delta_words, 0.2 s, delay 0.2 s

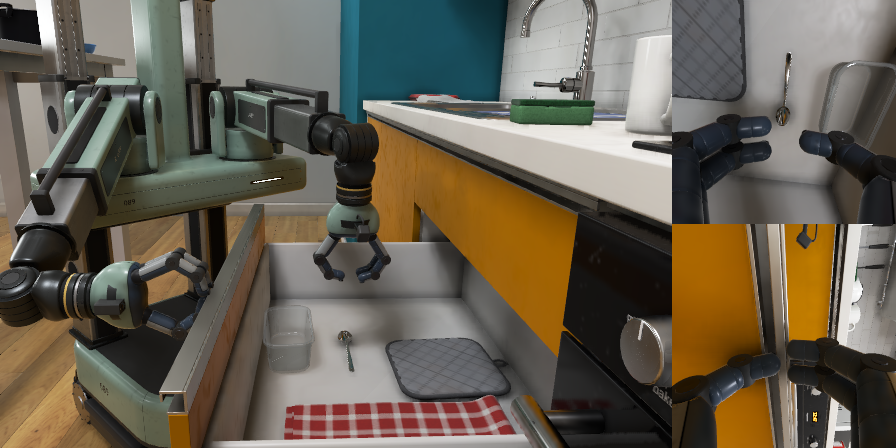R -162 262 611, 100 0 4, 0 -100 0, 4, tips 0 -12 131, 12 10 132, -12 10 132. L 30 325 829, -1 100 10, -99 1 -14, 21, tips 0 21 129, 12 -18 130, -12 -17 130. Camera 902, 0 26 97, 100 -1 0

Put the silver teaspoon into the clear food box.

R down 1 away 1 tipaway 0 close 4t500515488i500486490m500486490 L left 1 down 105 near 3 cw 2 close 2t500498500i500500501m500499500
